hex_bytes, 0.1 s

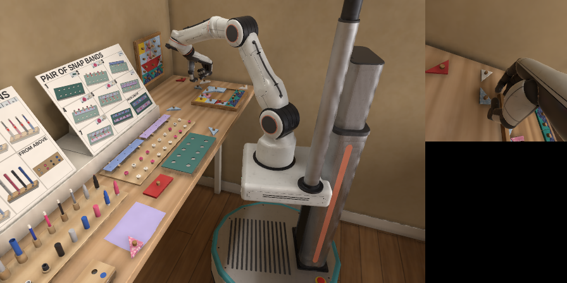R -75 594 1548, 3 100 4, 70 -4 72, 5, tips 24 48 154, 25 86 157, 9 62 105, -14 57 94, -31 56 85. Base. Camera 640, 0 54 84, 100 0 0

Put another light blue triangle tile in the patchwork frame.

800800800800800800F74800800800800800800800800800800800800800800800800800800
